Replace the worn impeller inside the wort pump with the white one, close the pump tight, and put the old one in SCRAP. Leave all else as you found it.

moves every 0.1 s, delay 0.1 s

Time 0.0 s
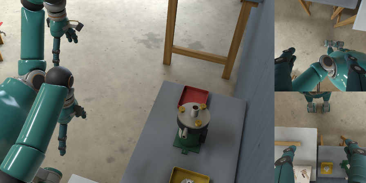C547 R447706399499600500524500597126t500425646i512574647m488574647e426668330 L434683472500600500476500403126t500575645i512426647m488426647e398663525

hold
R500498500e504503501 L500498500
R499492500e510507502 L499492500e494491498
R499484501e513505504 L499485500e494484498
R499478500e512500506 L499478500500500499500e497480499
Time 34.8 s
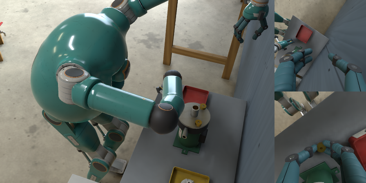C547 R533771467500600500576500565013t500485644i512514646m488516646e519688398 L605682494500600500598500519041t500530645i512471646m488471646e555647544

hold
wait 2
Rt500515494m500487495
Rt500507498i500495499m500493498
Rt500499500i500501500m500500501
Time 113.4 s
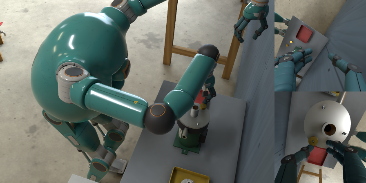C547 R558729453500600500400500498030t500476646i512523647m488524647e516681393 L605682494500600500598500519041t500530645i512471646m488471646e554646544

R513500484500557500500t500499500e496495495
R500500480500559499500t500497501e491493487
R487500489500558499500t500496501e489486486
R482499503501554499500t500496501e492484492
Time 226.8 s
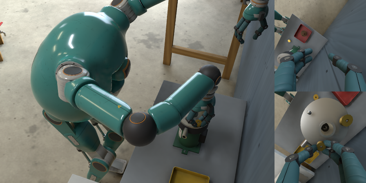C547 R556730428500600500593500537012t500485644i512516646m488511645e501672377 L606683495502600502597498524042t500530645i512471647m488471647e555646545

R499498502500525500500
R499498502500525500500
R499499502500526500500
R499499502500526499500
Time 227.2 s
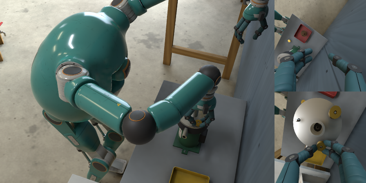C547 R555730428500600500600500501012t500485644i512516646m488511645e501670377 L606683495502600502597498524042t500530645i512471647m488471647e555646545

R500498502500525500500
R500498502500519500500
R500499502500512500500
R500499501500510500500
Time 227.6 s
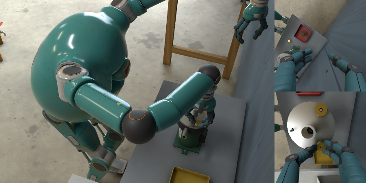C547 R555730428500600500595500468012t500485644i512516646m488512646e501670377 L606683495502600502597498524042t500530645i512471647m488471647e555646545

R500499501500509500500
R500499501500509500500
R499499500500510500500
R499499500500516500500e500496501
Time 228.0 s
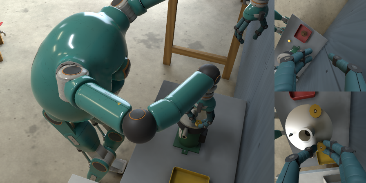C547 R555730429500600500590500456011t500485644i512514646m488513646e501670377 L606683495502600501597498524042t500530645i512471647m488471647e555646545

R499499500500520500500t500531481i500474486m500474487
R499499500500515500500
hold
R499500500500498500500
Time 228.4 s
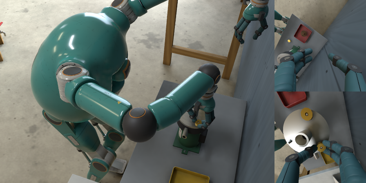C547 R555730429500600500578500438011t500486644i512514646m488514646e501669378 L606683495502600501597498524042t500530645i512471647m488471647e555646545

hold
hold
hold
hold
R499500500500501500500t500523488i500481491m500480491
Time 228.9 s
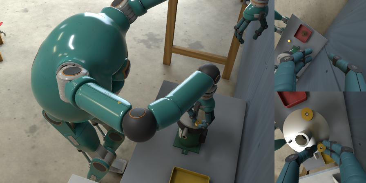C547 R555730429501600499579499439011t500486644i512514646m488514646e501669378 L606683495502600501597498524042t500530645i512471647m488471647e555646545

Rt500507497i500494498m500494498
Rt500499500i500501500m500501500
Rt500498500i500502500m500502500
R500499499t500497500i500503500m500502500
R500498499t500496500i500504500m500504500
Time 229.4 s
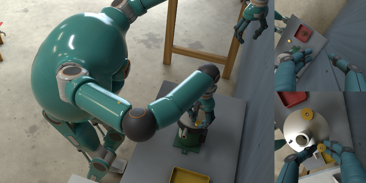C547 R555730429501600499579499439017t500483644i512517647m488517647e501669378 L606683495502600501597498524042t500530645i512471647m488471647e555646545

R500494499t500491501i500508500m500508500
R500489499t500493501i500508500 L500500500
R501484500i500505500m500504500
R500480501500499500500
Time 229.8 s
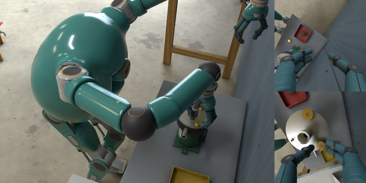C547 R555726429500600499579499439032t500476645i512524647m488524647e501668378 L606683495502600501597498524042t500530645i512471647m488471647e555646545

R496474508500492500500
R491472517500484500500i500499500
R484481530500471501500
R479493540500460501500e509494512
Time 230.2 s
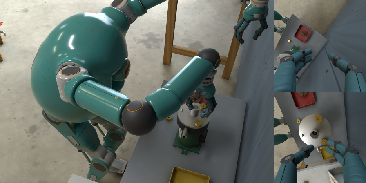C547 R552715434501600500589499453033t500475645i512525647m488524647e501664379 L606683495502600502597498524042t500530645i512471647m488471647e555646545

R476499544500456501500
R475500544500455500500
R477504542500455500500
R480508538500457501500
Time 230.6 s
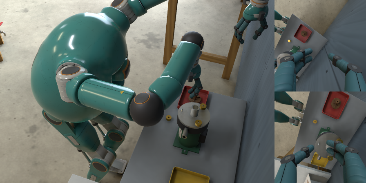C547 R542715452501600500598499518032t500475645i512524647m488524647e506662386 L606683495502600502597498524042t500530645i512471647m488471647e555646545

R482518533500463501500
R485528527500471501500e515515515
R490540518500484500500e512519510
R495550510e509525503
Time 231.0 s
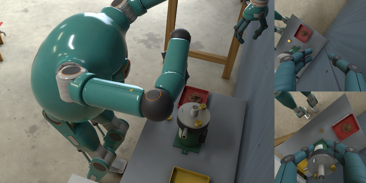C547 R535724466500600500577500564032t500475645i512524647m488524647e513667394 L606682495502600501597498524042t500530645i512471647m488471647e555646545

R498556504e508530502
R500554501e506530501
R500552500e504530500
R500548499
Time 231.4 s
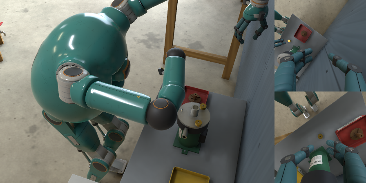C547 R534748467500600500576500565032t500475645i512524647m488524647e517679395 L606683495502600502597498524042t500530645i512471647m488471647e555646545

R500538500
R500528500
R500519499
R500514499
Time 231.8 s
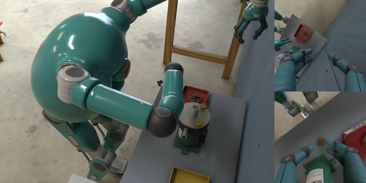C547 R534763467500600500577500564032t500475645i512524647m488524647e518690396 L606683495502600501597498524042t500530645i512471647m488471647e555646545

R500508500
hold
hold
hold
R500506500
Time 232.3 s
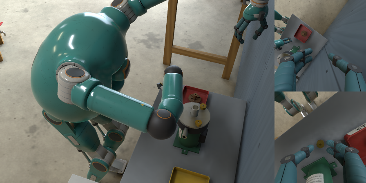C547 R534766467500600500577500564032t500475645i512524647m488524647e518692396 L606683495502600501597498524042t500530645i512471647m488471647e555646545

R500512500
R499514499
R500512499
R500508500
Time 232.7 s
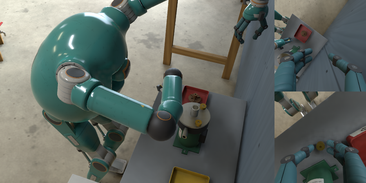C547 R533770467500600500577500564032t500475645i512524647m488524647e518695396 L606683495502600501597498524042t500530645i512471647m488471647e555646545

hold
Ri500501500
hold
Rt500503500i500497500m500496500
Rt500511500i500489500m500488500
R500501500
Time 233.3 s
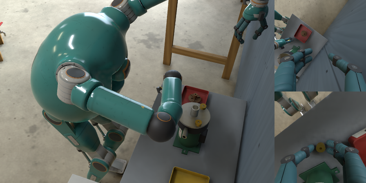C547 R534772467500600500577500564030t500476645i512523646m488523647e518696396 L606683495502600501597498524042t500530645i512471647m488471647e555646545

Rt500503500i500499500m500499500
Rt500507497i500496498m500495497
Rt500514494i500490496m500489495
Rt500519491i500485494m500484493
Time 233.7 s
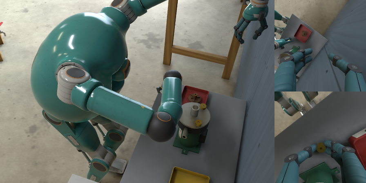C547 R533772467500600500577500564016t500483645i512516646m488517646e518696396 L606683495502600501597498524042t500530645i512471647m488471647e555646545

Rt500514494i500489496m500487495
R500499500t500515494i500489496m500486495
R500491500
R500481500i500488496
